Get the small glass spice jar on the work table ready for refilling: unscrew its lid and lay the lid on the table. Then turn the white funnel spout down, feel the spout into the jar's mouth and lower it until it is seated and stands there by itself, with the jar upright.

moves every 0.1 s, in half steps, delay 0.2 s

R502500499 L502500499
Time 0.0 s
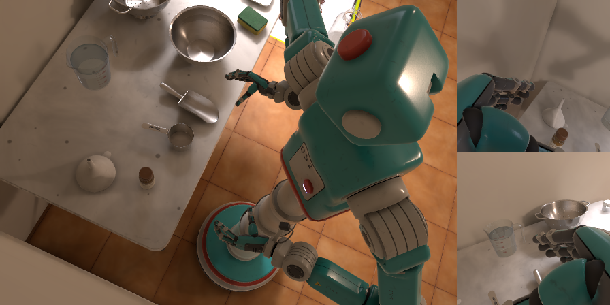C568 R533724376416548473468497595064t510492581i514569582m503570583r492570580l481569568e562673400 L533716294462534586591499541063t510508581i514431582m503430583r492430580l481431568e608693247

hold
Rr500493501l500499501
Ri501500500m501500500r500472496l501484505
Ri502500500r501461481l504464497
Rm501500500r502466465l505459479
Rm501500500r501483468l503474470
Rr501496482l501492476
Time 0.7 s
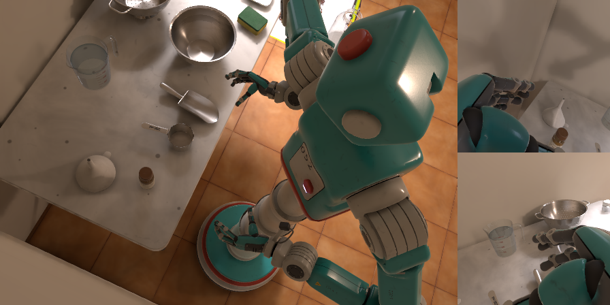C568 R534724376416548473468497595064t510492581i515569582m503570583r492543576l483551572e562673400 L533716294462534586591499541063t510508581i514431582m503430583r492430580l481431568e608693247

Rr500500494l500500488
Rt500501500i500499500m500499500l500501495 Lt500499500i500501500m500501500r500501500l500501500
R494504492496496500500t500507501i500493501m500495500 L500498500t500495501i500505501m500505500r500505500l500504502
R481514480488490499500 L497498504503502501500t500493501i500506501l500503502
